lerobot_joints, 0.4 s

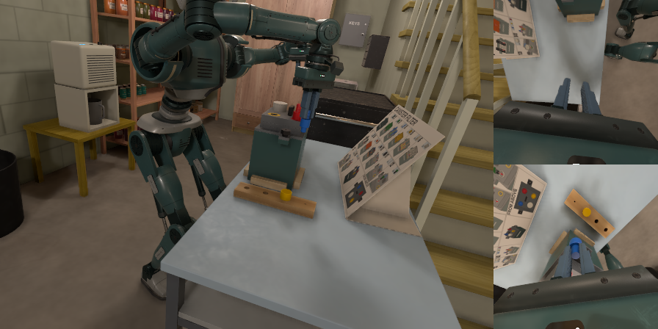R joints 113 20 -108 68 -67 90 70, 551 -118 268, 0 0 -100, -42 -91 0, 15. L joints 107 77 -75 122 -69 102 -39, 350 298 315, 15 -15 -98, -99 -3 -15, 22. Torso joints 343. Base. Camera 817 -897 433, -45 80 -39, 84 53 13
{"right_j1.pos": 113.1, "right_j2.pos": 20.0, "right_j3.pos": -107.6, "right_j4.pos": 68.3, "right_j5.pos": -66.5, "right_j6.pos": 90.0, "right_j7.pos": 69.6, "right_grip.pos": 14, "left_j1.pos": 107.3, "left_j2.pos": 76.9, "left_j3.pos": -74.9, "left_j4.pos": 122.3, "left_j5.pos": -69.5, "left_j6.pos": 102.3, "left_j7.pos": -38.8, "left_grip.pos": 20, "t1.pos": 342.9, "forward.pos": 0.0, "left.pos": 0.0, "turn_left.pos": 0.0}

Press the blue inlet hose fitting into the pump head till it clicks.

{"right_j1.pos": 114.8, "right_j2.pos": 6.6, "right_j3.pos": -105.6, "right_j4.pos": 58.9, "right_j5.pos": -62.9, "right_j6.pos": 92.4, "right_j7.pos": 67.1, "right_grip.pos": 6, "left_j1.pos": 107.3, "left_j2.pos": 76.8, "left_j3.pos": -74.9, "left_j4.pos": 122.2, "left_j5.pos": -69.3, "left_j6.pos": 102.4, "left_j7.pos": -38.8, "left_grip.pos": 20, "t1.pos": 342.0, "forward.pos": 0.0, "left.pos": -0.1, "turn_left.pos": 0.0}
